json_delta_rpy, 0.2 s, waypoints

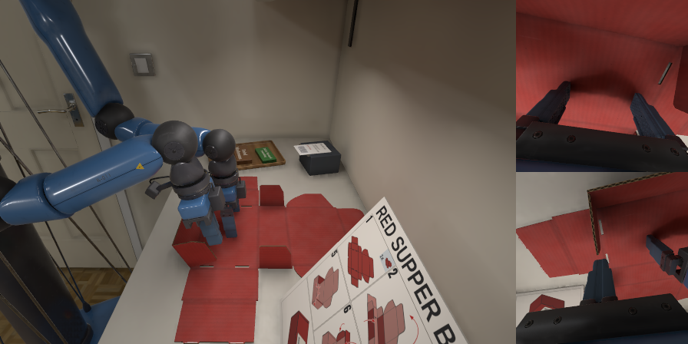R 522 -82 98, 21 2 -98, -8 100 0, 0. L 530 74 16, 9 1 -100, -9 100 0, 93. Base. Camera 657 -509 518, -9 86 -51, 100 10 -1

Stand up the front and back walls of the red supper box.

{"right": {"position": {"x": 51.7, "y": 5.4, "z": 7.6}, "rotation": {"roll": 0.1, "pitch": -1.0, "yaw": 0.0}}, "left": {"position": {"x": -0.5, "y": 0.4, "z": -12.1}, "rotation": {"roll": -0.1, "pitch": 0.1, "yaw": -0.2}, "grip": 1.00}}
